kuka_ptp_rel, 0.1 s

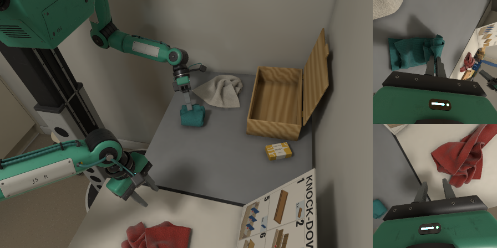R joints 8 62 -46 119 33 -65 70, 425 -340 973, 30 0 -96, -29 -95 -9, 40. L joints -17 8 -10 103 42 -60 22, 405 104 884, 33 -60 -73, 25 -69 68, 5. Torso joints 913. Camera 706 -623 1616, -29 63 -72, 95 28 -13

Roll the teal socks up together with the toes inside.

L: PTP_REL {A1 -2.34, A2 -0.84, A3 1.77, A4 0.52, A5 -0.56, A6 2.84, A7 0.96}
L: GRIP(0.0)
